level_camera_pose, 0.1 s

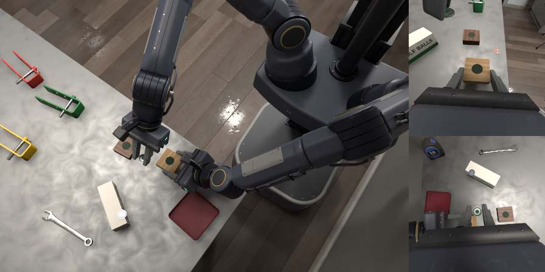R -168 793 279, -23 89 -39, -86 0 51, 23. L -94 898 298, -66 62 43, 54 0 84, 60. Camera 942, 0 92 39, 100 0 0
R458698320477589461414500551023 L477724325434562543554500584060

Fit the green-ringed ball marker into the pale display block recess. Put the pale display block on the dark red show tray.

R468695322480589459410500544019 L479714319433561541552500585050
